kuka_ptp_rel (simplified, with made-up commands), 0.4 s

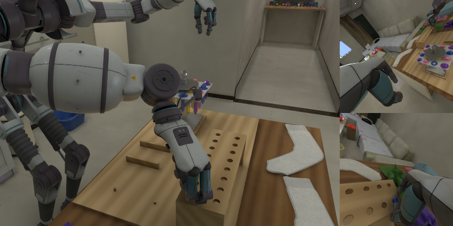R joints 120 41 -101 79 54 -75 88, 934 -324 136, 2 -2 -100, 76 -65 3, 16, tips 24 32 133, 25 84 135, 9 54 93. L joints 83 78 -32 105 90 -77 -2, 672 483 347, 1 0 -100, -91 42 -1, 17, tips 22 -32 153, 23 -85 155, 9 -54 93. Torso joints 412. Base. Camera 1095 -751 571, -39 80 -45, 90 44 -1

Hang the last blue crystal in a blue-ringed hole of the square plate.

R: PTP_REL {A1 -0.42, A2 -0.01, A3 0.06, A4 -0.09, A5 -0.29, A6 0.22, A7 0.16}
R: GRIP(16.1)
R: SET_thumb({thumb_x 0.5, thumb_y 1.2, thumb_z 0.0})
R: SET_index({index_x 0.1, index_y -1.0, index_z 0.0})
L: PTP_REL {A1 0.03, A2 -0.05, A3 -0.01, A4 -0.01, A5 -0.04, A6 -0.04, A7 0.02}
L: GRIP(16.8)
